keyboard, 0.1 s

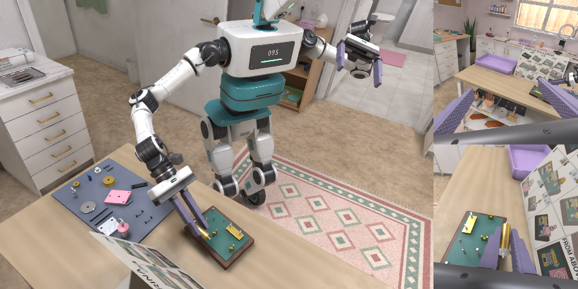R -9 665 458, 58 62 -52, -67 0 -74, 19. L 493 370 865, -26 30 -92, -94 -29 17, 128. Base. Camera 1562, 3 62 78, 100 -6 0

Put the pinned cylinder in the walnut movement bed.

R> d19 f2 x6
